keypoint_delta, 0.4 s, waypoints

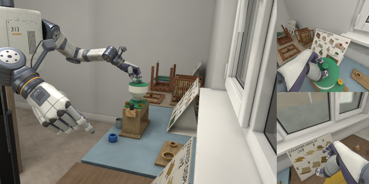R -121 230 502, 61 71 35, 49 0 -87, 40, tips 15 9 124, 15 85 125, 6 44 74, -10 40 66, -22 39 59. L 12 297 1244, 42 81 -41, -72 2 -69, 8, tips 19 -30 124, 17 -61 125, 6 -45 63, -10 -43 56, -22 -42 51. Base. Camera 585, 1 28 96, 100 -5 0

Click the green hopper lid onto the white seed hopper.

R502500500501501496497501504t500500500i500500500m500500500r500500500l500500500 L478471510475491459541490523t497533500i499466500m500501506r500502506l500501504 B500500500
